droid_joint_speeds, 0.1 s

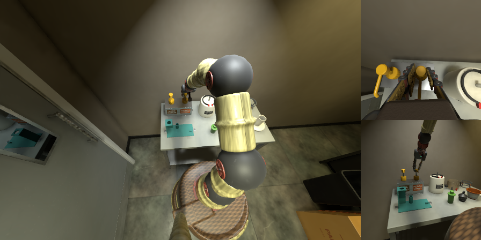R joints 9 7 37 91 0 10 1, 716 -112 237, 55 -9 -83, -17 -99 0, 32. Torso joints 254. Camera 45 167 933, 52 -18 -83, -33 -94 0

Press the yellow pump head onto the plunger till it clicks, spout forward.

[0.00, 0.00, 0.00, 0.00, 0.00, 0.00, 0.00, 0.61, 0.000]
